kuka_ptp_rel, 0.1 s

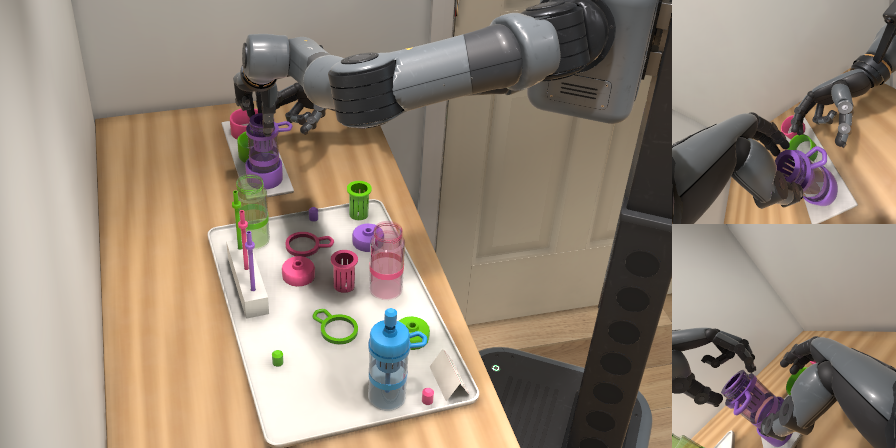R joints 6 9 -31 91 33 -14 59, 601 36 101, 24 94 -25, 97 -25 0, 75, tips 17 1 123, 28 93 125, 6 93 125, -13 40 67. L joints 70 62 -85 102 75 -33 12, 619 113 149, 0 0 -100, -66 75 0, 52, tips 17 -12 124, 27 -81 125, 6 -81 125, -13 -40 65. Torso joints 771. Camera -85 1511 1183, 28 -72 -64, -93 -37 0

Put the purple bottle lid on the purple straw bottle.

R: PTP_REL {A1 0.05, A2 -0.24, A3 0.02, A4 -0.15, A5 -0.15, A6 -0.02, A7 -0.04}
R: GRIP(75.6)
L: PTP_REL {A1 0.04, A2 0.11, A3 0.04, A4 0.17, A5 -0.01, A6 -0.07, A7 0.07}
L: GRIP(51.8)
